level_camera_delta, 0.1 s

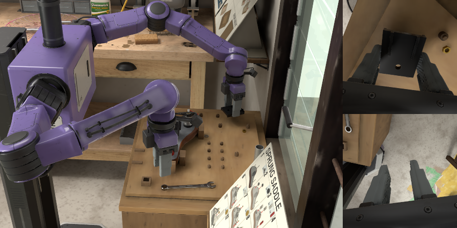R -19 756 954, 0 100 0, 36 0 -93, 34. L 237 928 1525, 0 100 0, 34 0 -94, 58. Base. Camera 1793, 0 53 85, 100 -1 0

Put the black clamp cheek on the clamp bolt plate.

R499500500500500500500 L455457475500537500492 B500500500
